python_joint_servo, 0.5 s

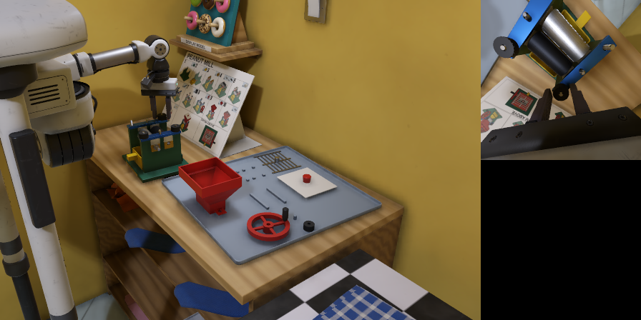R joints -82 94 83 94 86 96 123, 679 310 148, 0 0 -100, -70 71 0, 35. Torso joints 620. Base. Camera -77 -887 693, 61 65 -46, 73 -68 1
arm.servo_j([-1.439, 1.641, 1.457, 1.645, 1.493, 1.679, 2.148])
arm.gripper.move(0.035)
torso.move(0.620)
base.move(0.000, 0.000, 0.000)

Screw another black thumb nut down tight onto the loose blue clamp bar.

arm.servo_j([-1.441, 1.675, 1.489, 1.643, 1.461, 1.647, 1.061])
